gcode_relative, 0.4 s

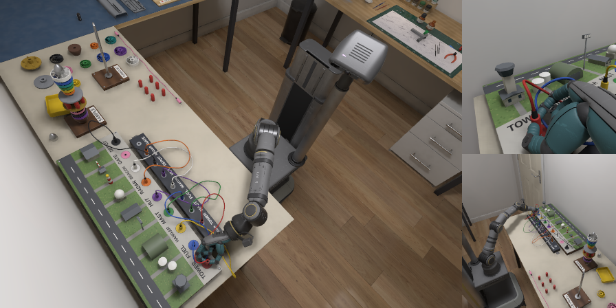R 644 295 44, 63 46 -63, 60 -80 2, 2, tips 16 28 90, 16 48 92, 6 37 53. Base. Camera 805 411 987, -43 -33 -84, -75 65 13

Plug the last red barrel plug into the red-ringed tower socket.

G91 G1 X-2.0 Y-0.8 Z-0.2 A0.0 B0.0 C0.0 S0.0
